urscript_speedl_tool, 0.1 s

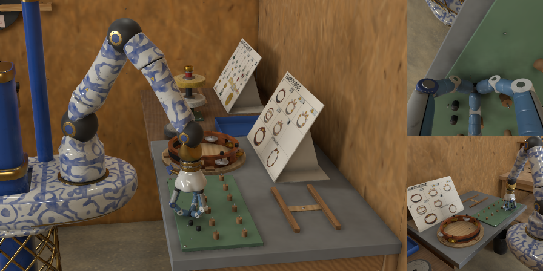R -33 840 1544, 0 100 0, 97 0 24, 8, tips 0 -12 132, 10 6 132, -10 6 132. Base. Camera 1705, 0 36 93, 100 0 0

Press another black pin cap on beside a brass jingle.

speedl(in_tool([0.000, 0.000, -0.030, 0.00, 0.00, 0.00]), a=5)
rq_move(255)
set_thumb([0.000, 0.000, 0.000])
set_index([0.000, 0.000, 0.000])
set_middle([0.000, 0.000, 0.000])
set_base([0.000, 0.000, 0.00])
